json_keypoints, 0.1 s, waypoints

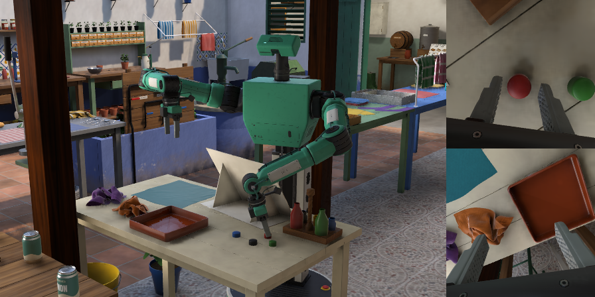R 544 -316 377, -1 0 -100, 56 83 0, 79. L 599 138 29, -14 26 -95, 89 46 -1, 43. Base. Camera 2605 886 887, -88 -41 -24, -42 91 -1
{"right": {"points": [545.6, -316.3, 496.8, 516.9, -356.9, 376.9, 571.8, -274.7, 376.7]}, "left": {"points": [616.6, 106.0, 142.9, 627.4, 152.3, 28.3, 571.2, 123.2, 28.7]}, "base": [0.0, 0.0, 0.000]}

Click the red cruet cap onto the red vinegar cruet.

{"right": {"points": [545.5, -315.7, 496.8, 516.3, -356.0, 376.9, 571.5, -274.1, 376.6]}, "left": {"points": [616.6, 105.8, 133.9, 627.1, 152.7, 19.5, 571.2, 123.1, 19.7]}}
